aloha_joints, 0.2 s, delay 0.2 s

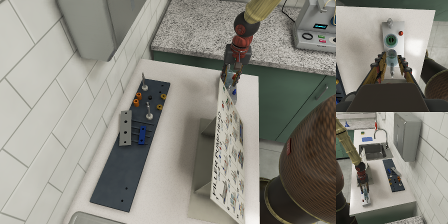R joints 28 20 39 99 -5 20 57, 460 -235 92, 0 -4 -100, -98 -18 0, 35. Torso joints 431. Base. Camera 480 479 779, 21 -56 -81, -94 -33 -1
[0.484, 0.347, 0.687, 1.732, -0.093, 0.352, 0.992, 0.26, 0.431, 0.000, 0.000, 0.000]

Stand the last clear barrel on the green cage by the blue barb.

[0.504, 0.367, 0.677, 1.720, -0.009, 0.370, 0.893, 0.23, 0.431, 0.000, 0.000, 0.000]
